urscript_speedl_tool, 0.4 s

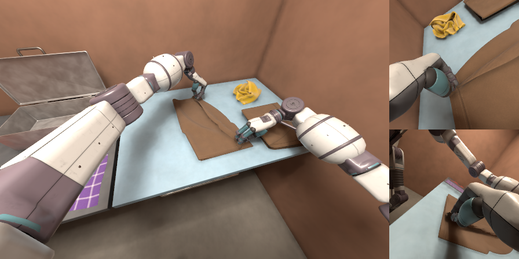R 232 517 379, -47 88 -12, -84 -48 -24, 0, tips 19 54 151, 25 71 154, 6 67 153. L 14 520 747, -18 98 -8, -88 -20 -42, 0, tips 17 -59 149, 29 -65 153, 5 -70 155. Base. Head 3 49. Camera 1406, 0 75 66, 100 0 0

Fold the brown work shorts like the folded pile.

speedl(in_tool([0.000, -0.011, -0.003, 0.17, 0.01, 0.00]), a=5) # right
rq_move(229) # right
set_thumb([-0.010, -0.102, 0.041]) # right
set_index([0.004, 0.068, 0.029]) # right
set_middle([-0.002, 0.039, 0.016]) # right
speedl(in_tool([0.002, -0.011, -0.002, 0.05, 0.01, 0.00]), a=5) # left
rq_move(232) # left
set_thumb([-0.009, 0.101, 0.039]) # left
set_index([0.002, -0.065, 0.024]) # left
set_middle([-0.003, -0.042, 0.015]) # left
set_base([0.000, 0.000, 0.000])
set_head([0.00, 0.00])
